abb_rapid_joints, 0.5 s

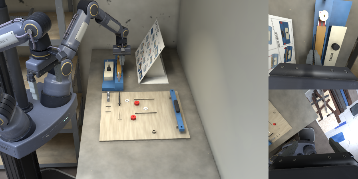R joints -19 8 3 64 -21 115 14, 380 -230 520, 0 0 -100, 0 -100 0, 110. L joints 77 28 2 84 -10 48 -132, 164 682 96, -2 3 -100, -88 -48 0, 4. Torso joints 594. Base. Camera 1055 -919 1138, -37 74 -56, 89 45 0
T_ROB_R: MoveAbsJ [-19.1,7.9,3.0,63.9,-20.9,114.5,14.4], vmax, fine, tool0;
T_ROB_R: g_MoveTo 110.0;
T_ROB_L: MoveAbsJ [77.5,27.7,1.9,83.8,-9.6,47.8,-132.1], vmax, fine, tool0;
T_ROB_L: g_MoveTo 3.9;
Set_torso [593.9];
Set_base [0.0,0.0,0.0];

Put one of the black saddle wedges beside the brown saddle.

T_ROB_L: MoveAbsJ [77.8,28.4,2.0,84.5,-9.4,46.3,-132.4], vmax, fine, tool0;
T_ROB_L: g_MoveTo 0.0;
Set_base [0.1,0.1,0.0];
